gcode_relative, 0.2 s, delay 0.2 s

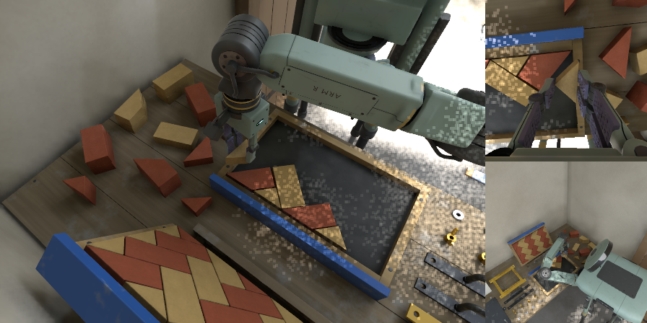R 541 -134 949, 0 -1 -100, -30 -95 0, 34. Base. Camera 860 20 1454, -48 -23 -84, -42 91 -1

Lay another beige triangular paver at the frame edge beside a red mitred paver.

G91 G1 X0.3 Y0.2 Z0.4 A0.0 B0.1 C0.3 S26.4
